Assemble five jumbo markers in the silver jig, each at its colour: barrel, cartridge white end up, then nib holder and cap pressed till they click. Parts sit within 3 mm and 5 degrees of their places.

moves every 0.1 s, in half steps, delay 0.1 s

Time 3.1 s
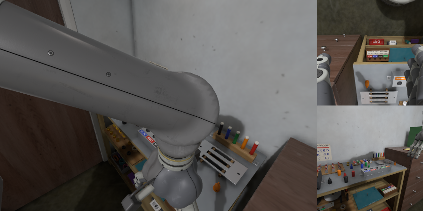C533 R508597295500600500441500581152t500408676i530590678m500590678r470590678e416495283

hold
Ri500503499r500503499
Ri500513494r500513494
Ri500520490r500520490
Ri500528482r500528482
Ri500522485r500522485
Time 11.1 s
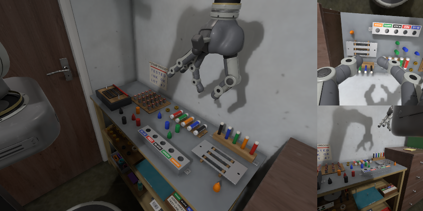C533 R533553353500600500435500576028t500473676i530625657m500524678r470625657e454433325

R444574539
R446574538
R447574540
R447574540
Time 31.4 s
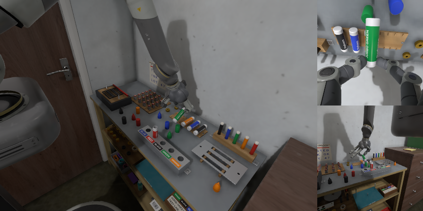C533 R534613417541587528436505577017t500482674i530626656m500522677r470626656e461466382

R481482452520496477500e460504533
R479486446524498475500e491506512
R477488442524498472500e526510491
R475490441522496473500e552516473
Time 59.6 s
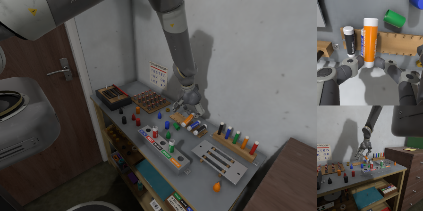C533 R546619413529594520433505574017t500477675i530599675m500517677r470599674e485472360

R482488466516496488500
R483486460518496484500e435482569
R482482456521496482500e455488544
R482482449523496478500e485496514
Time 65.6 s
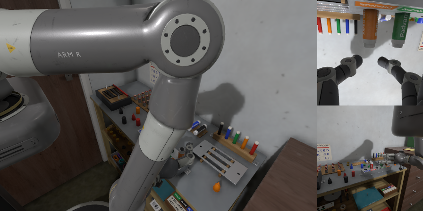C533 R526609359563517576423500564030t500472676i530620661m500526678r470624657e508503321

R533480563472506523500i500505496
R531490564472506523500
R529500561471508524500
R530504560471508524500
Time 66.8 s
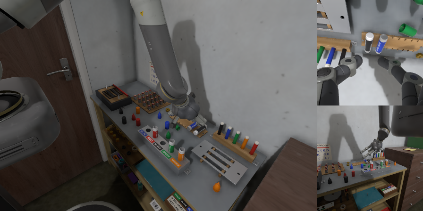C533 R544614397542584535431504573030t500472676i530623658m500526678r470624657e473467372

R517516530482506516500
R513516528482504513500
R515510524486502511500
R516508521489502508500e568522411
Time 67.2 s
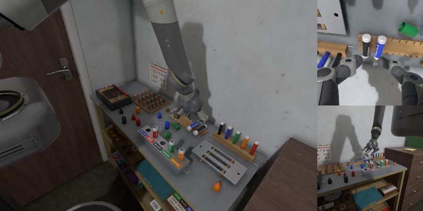C533 R547618403534591523433506574030t500472676i530623658m500526678r470624657e484469359

R517504520490502510500e554530432
R511510522490502510500e542538459
R512514529487504512500e532546486
R520522540482504516500e530568513
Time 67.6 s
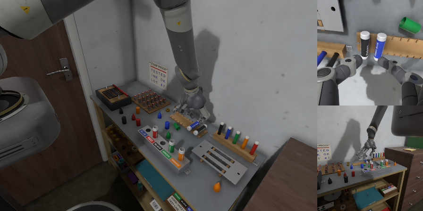C533 R551619408527595513434508575030t500472676i530623658m500526678r470624657e493477350

R524528549479504518500
R523530548479506518500
R521528544480504517500
R516526535485504514500
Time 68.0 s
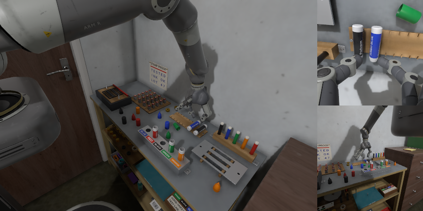C533 R556626418513599497435511576030t500472676i530623658m500526678r470624657e497497359

R514524525487504510500
R510516513492502506500
R502506506
hold
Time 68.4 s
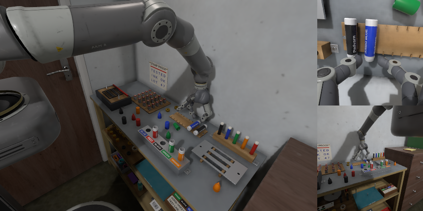C533 R558630422507599491436512576030t500472676i530623658m500526678r470624657e496509365

hold
R500502500t500501500m500499500
R502512499
R503520498500502500500
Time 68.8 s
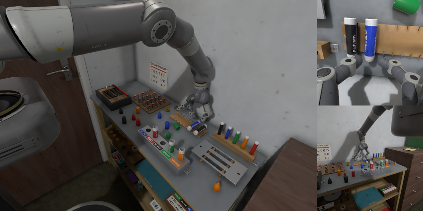C533 R558631421508599491436512576029t500473676i530623658m500525678r470624657e496510366

R503524498
R502524499
R500520500
R500514500
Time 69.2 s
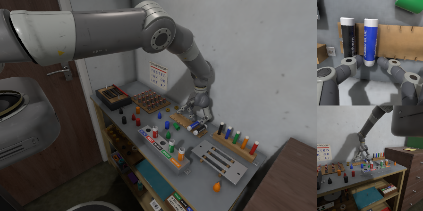C533 R558635421507599491437512577027t500474676i530623658m500525678r470624657e496514366

R502508499
hold
Rt500498500
hold
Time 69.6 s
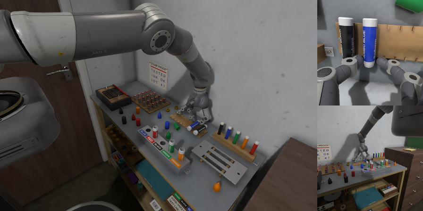C533 R558636422508599491437512577025t500475675i530623658m500523677r470624657e496514367

Rt500499500m500498501
Rm500497501
Rm500496501
Rm500495500
Rm500494500
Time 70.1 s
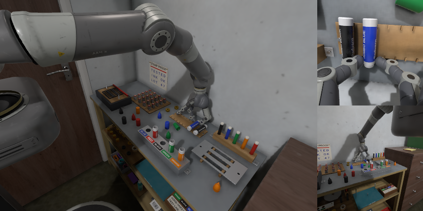C533 R558636422508599491437512577021t500475675i530623658m500519679r470624657e496515367

Rm500498499
Rt500506499i500499500m500489496r500497503
Rt500513496i500496503m500479491r500494505
R500500497t500518493i500493506m500472486r500493506
R500490497i500493505m500473487r500492506
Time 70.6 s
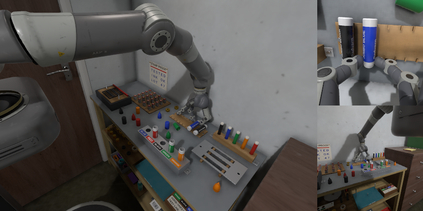C533 R558636422508599491437512577019t500476675i530619662m500518678r470622659e496515367

R499478498502500499500t500518493i500494504m500473487r500492506
R492462496507498492500i500495504r500492506
R480454493512498486500i500492505r500492505
R472454489515498484500i500492505r500492505
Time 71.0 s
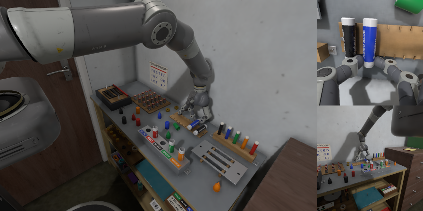C533 R557630421512599494437512576017t500476675i530611668m500517678r470612667e496501363

R461462484518498484500i500495503r500492505
R456468485520498483500i500496502r500492505
R458472484518496484500i500497502r500492504
R459478486515496486500i500496502r500493503
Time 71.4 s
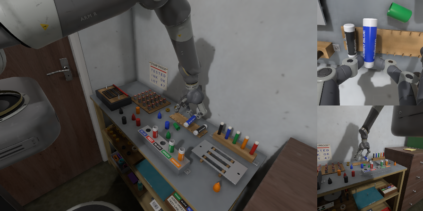C533 R549622418526596509437510577017t500476675i530603673m500517678r470602673e491480359

R463484488514498485500
R464492489513498488500r500496502
R470496493510498493500i500498501
R482492493507500492500
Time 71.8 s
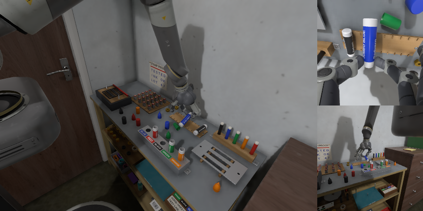C533 R541619415534592519436508576017t500476675i530600674m500517678r470596676e476470371

R484494492505500494500
R482492496505500494500e416510581
R486490495507500492500e420516573
R488490497507500492500e437514553
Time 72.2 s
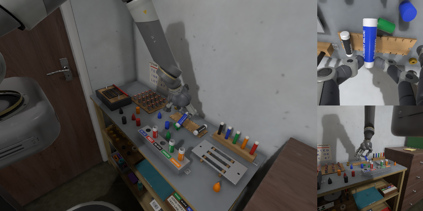C533 R537617414539589524436507577017t500476675i530599675m500517678r470594676e458472388

R487492492507500490500e448516541
R476492491510498487500e430526553
R463488488515498484500e411540562
R455486486520498480500e406550561
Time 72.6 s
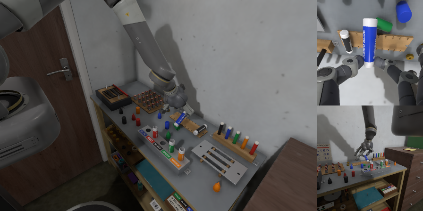C533 R533615413545584531436506577017t500476675i530599675m500517678r470594676e443477399

R451486482522496476500e406564558
R449486478525496474500e411574552
R444486479525496474500e435570537
R442490479525496474500
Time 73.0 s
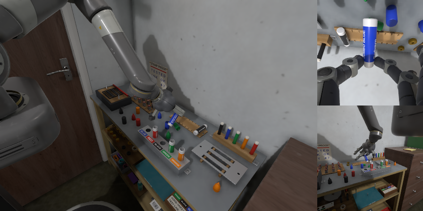C533 R522611409557568546435503576017t500476675i530599675m500517678r470594676e425490409

R440492477527496472500
R440494477527496472500
R439496479527496472500
R439500479526496475500e498586514
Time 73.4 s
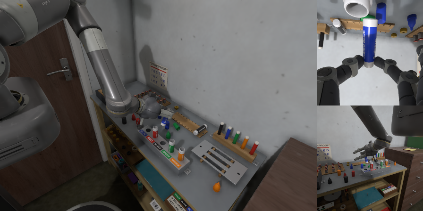C533 R509607405568544559434502575017t500476675i530599675m500517678r470594676e422502413

R440504477525496476500e490594513
R439506479525498476500e479600508
R439510479523498478500
R440518480522496479500
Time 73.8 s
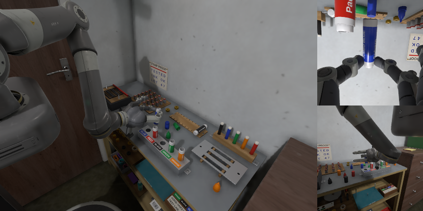C533 R496606400572520566432501574017t500476675i530599675m500517678r470594677e416522415

R447526482520496480500
R464532485516498485500
R483530490513500490500
R495518496
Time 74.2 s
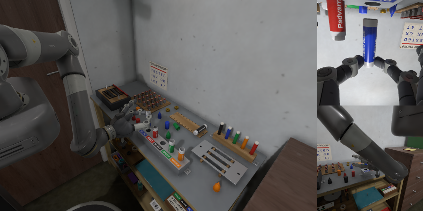C533 R486611397572502569431501572017t500476675i530599675m500517678r470594677e402543412

hold
hold
R503506500501500502500e512504499
R506512501502500503500
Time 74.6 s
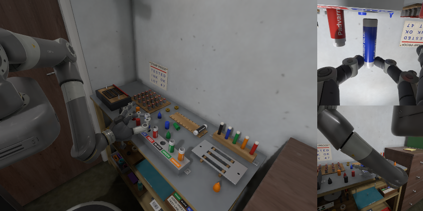C533 R486612397572500569431500572017t500476675i530599675m500517678r470594677e402544412

R504512499
R500510500
R500510500
R502510499
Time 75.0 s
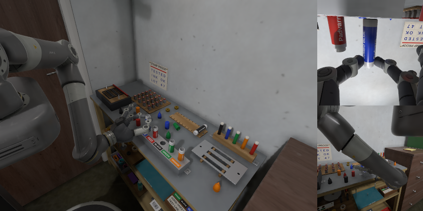C533 R487615397572500569431499572017t500476675i530599675m500517678r470594677e404546411

hold
R499502498
Rt500519493i500499500m500474488
hold
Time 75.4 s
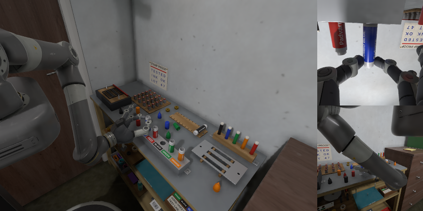C533 R487616397572500569431499572017t500476675i530598675m500517678r470594677e403547411

R500502500
R500508500t500518493i500498501e514504499
R500516500e524508499
R501524502e532510499
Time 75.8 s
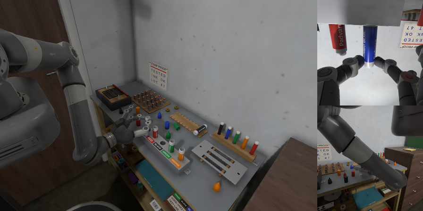C533 R487617397572500569431499572017t500477675i530597675m500517678r470594677e405547411

R500526500e528514497
R500524500e524514495
R500520500e522510496
Re516506498
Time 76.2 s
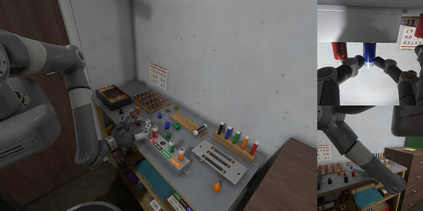C533 R487623397572500569431499572017t500477675i530596676m500517678r470594677e412550410

hold
R499502498
hold
Rt500514495i500499500m500479492
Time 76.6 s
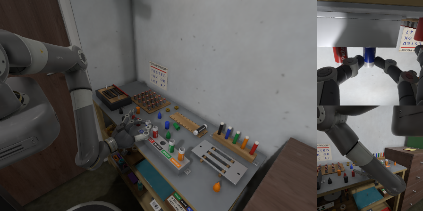C533 R487623397572500569431499572017t500477675i530595676m500517678r470594677e412550410

Rt500505499i500499500m500493498
Rt500499500i500501500m500501500
Rt500498500i500501500m500502500
R500502500t500497499m500502499
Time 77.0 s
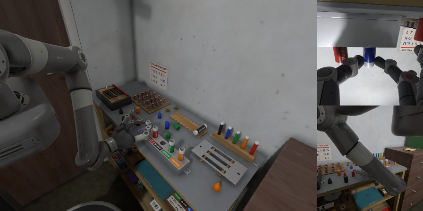C533 R487623397572500569431499572020t500476675i530596676m500519679r470594677e412550410

Rt500496500m500503499
hold
Ri500506497m500505500r500507497
R500496500t500500501i500516491r500517491
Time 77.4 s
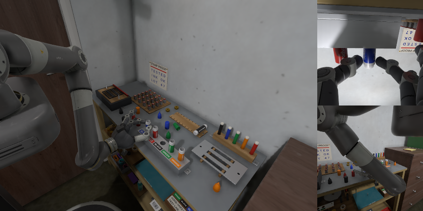C533 R487624397572500569431499572026t500473675i530596676m500522678r470594677e412550410

R500480500i500521487r500523486
R503462500i500519487r500520487e497470510
R512450503496500505500t500500501i500512491m500501500r500514489e518446514
R526448505492500509500t500499500i500509493r500508493e543422518
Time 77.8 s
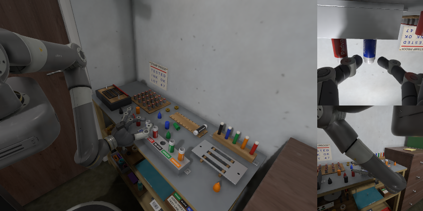C533 R487619397572500569431499572030t500472676i530615665m500525678r470615665e412547411

R544466509488500514500i500506495r500504496e581410511
R557488510483502518500e596408501
R562498509480502520500i500502498r500505496e554418499
R558502511478500524500r500505496e504434502
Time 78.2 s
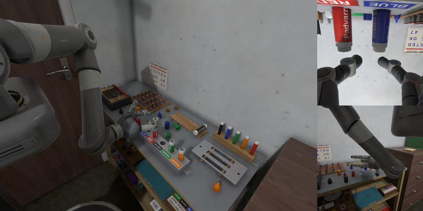C533 R498612399572516567432498573031t500472676i530624657m500526678r470620661e429524414

R557502512476500525500r500505496
R558504514475502526500e492430499
R560506510474502529500e486438498
R557504512473502528500e495438494
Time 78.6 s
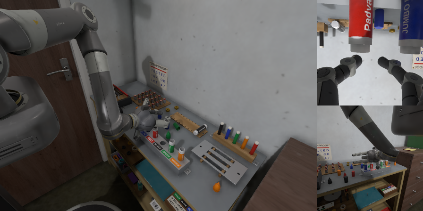C533 R510614402568538563432499573031t500471676i530625657m500526678r470624658e428514414

R555504514475504526500r500502498e506438491
R556504511475504526500e507448490
R556506511473502528500e516456488
R554506512475502526500e525460486
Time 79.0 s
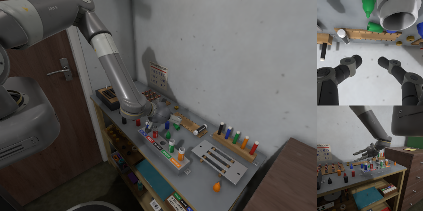C533 R524615404557564552433500575031t500471676i530625657m500526678r470623659e431500411

R553506510475502526500e532464483
R551508512476502525500e532480486
R551506512476502525500e525500494
R551508512476502525500e524520499
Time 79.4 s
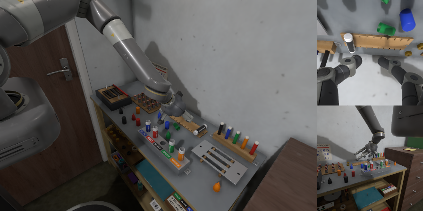C533 R536617407544581538434500575031t500471676i530625657m500526678r470623659e437496409

R551512512478502524500e530536500
R556514511475502524500e545538494
R558514511475502526500e561536484
R558516511476502525500
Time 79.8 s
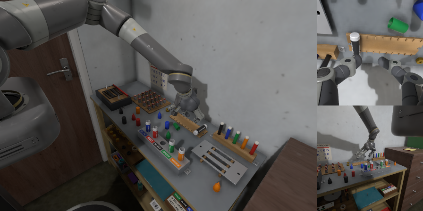C533 R546620409530592524435502576031t500471676i530625657m500526678r470623659e444502408

R557520510477502522500
R553520510480502520500
R546522511483502518500
R539522508486500515500
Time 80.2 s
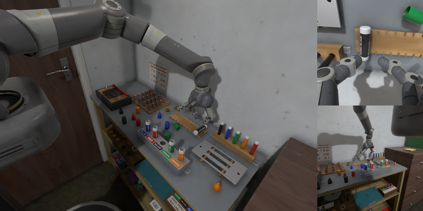C533 R560624411512599505436504576031t500471676i530625657m500526678r470623659e465516400

R528524507490500513500
R516522505493502508500
R506512505498500504500
R501502504
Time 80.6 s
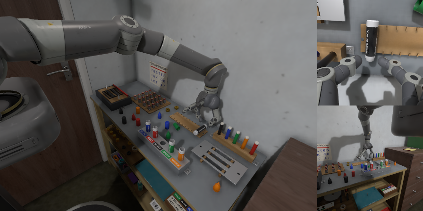C533 R565629412503600496436505577031t500471676i530625657m500526678r470623659e474524393

hold
hold
R502510499500502500500r500502498
R502522499500504500500t500504499i500498502m500494498r500501499
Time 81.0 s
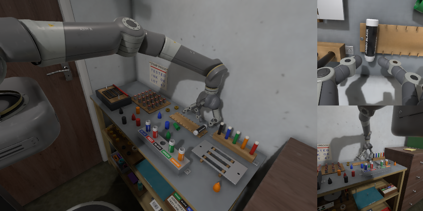C533 R565629412503600497435504576031t500471676i530625657m500526678r470623659e474524393

R502526499t500502500i500500499m500498500r500502498
R500522500t500505499i500498502m500493498r500501499
R500518500t500499500i500501499m500502501r500503497
R500514500t500499500m500502501r500504496
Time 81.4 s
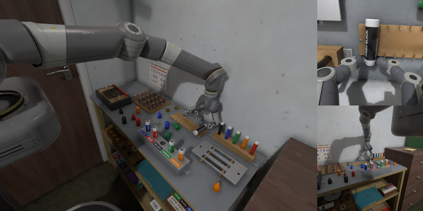C533 R565635412502600497437504577024t500474675i530624658m500522677r470621660e476528391

hold
R500502500
Rr500505496
hold
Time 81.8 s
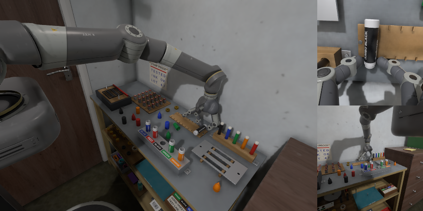C533 R565636412503600497437504577028t500473675i530625657m500524678r470621660e476529391

Rt500503500m500496500r500503497
Rt500504500m500495500
Rm500495500
Rt500504500m500495500
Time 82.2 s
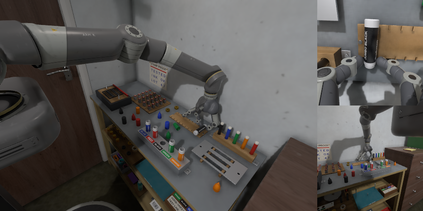C533 R565636412503600497437504577023t500475675i530625657m500521678r470625657e476529391

Rt500502499i500499501m500494498r500499501
Rt500509496i500494505m500484493r500494505
Rt500516494i500493506m500474488r500493506
Rt500518493i500492506m500473487r500493506
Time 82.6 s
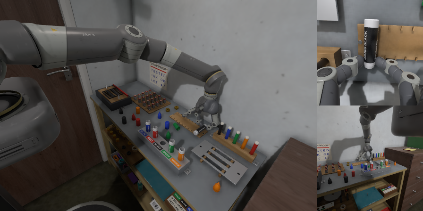C533 R565636412503600497437504577019t500476675i530622659m500519677r470622659e476529391

Ri500492506r500492506
Rt500518493i500492506m500474488r500492506
Ri500492505r500492506
Ri500492505r500492505
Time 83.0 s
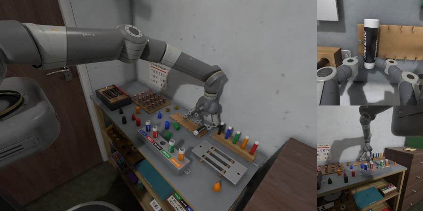C533 R565636412503600497437504577018t500477675i530611667m500518677r470612667e476529391

Ri500492505r500492505
Ri500507495r500508494
Ri500511493
hold
